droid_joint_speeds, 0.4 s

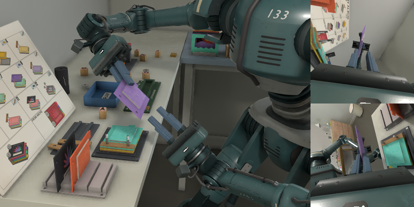R joints 58 65 -57 110 -50 69 -2, 391 -153 176, -14 84 -53, 51 -40 -76, 7. L joints 35 27 -95 101 63 60 44, 350 -66 112, 47 -65 60, -51 35 79, 24. Torso joints 344. Base. Camera 753 637 517, -45 -79 -42, -87 48 2

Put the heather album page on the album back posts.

[0.00, 0.00, 0.00, 0.00, 0.00, 0.00, -0.01, 0.97, 0.02, -0.01, 0.00, -0.02, -0.03, 0.02, 0.01, 0.78, 0.000, 0.000, 0.000, 0.000]
